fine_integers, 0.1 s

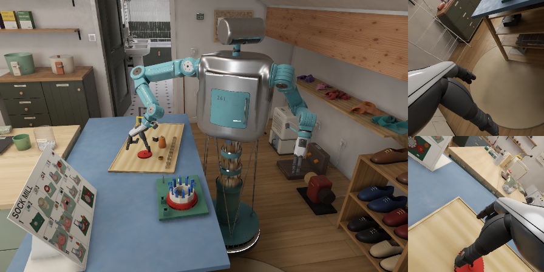R 332 -435 91, 7 2 -100, 45 -90 2, 63, tips 15 -6 125, 15 100 126, 6 43 74. L 192 365 90, -14 -3 -99, -99 -5 14, 96, tips 15 12 123, 21 -106 124, 4 -106 125. Base. Camera 1375 311 794, -84 -30 -45, -34 94 1
33204,-43450,9109,-30553,-7194,-1100,6303,1503,-648,12469,1517,9968,12564,646,4341,7406,19156,36522,8954,21839,-20803,-1211,9600,1513,1195,12310,2121,-10565,12424,410,-10619,12530,0,0,0

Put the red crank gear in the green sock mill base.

27839,-43607,6705,-31044,-5057,-131,6293,1508,-646,12471,1518,9968,12588,571,4344,7418,19156,36518,8957,21839,-20804,-1217,9600,1512,1195,12310,2121,-10564,12425,410,-10618,12530,-1,2,-1
